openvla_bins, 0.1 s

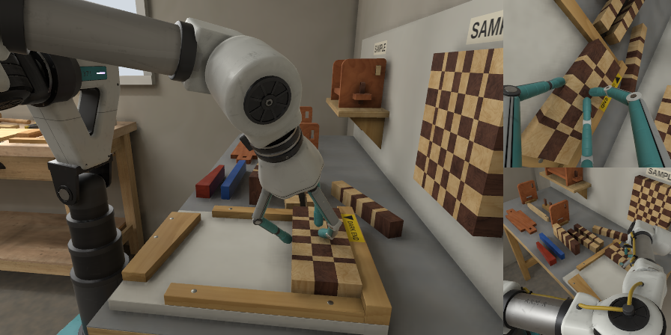R 107 99 510, 36 62 70, 92 -37 -15, 34, tips 0 -50 199, 9 5 200, -9 5 200. Camera 324, -1 -95 -31

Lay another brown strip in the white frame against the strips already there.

129 128 128 128 128 128 49 128 129 129 128 128 128 128 128 128
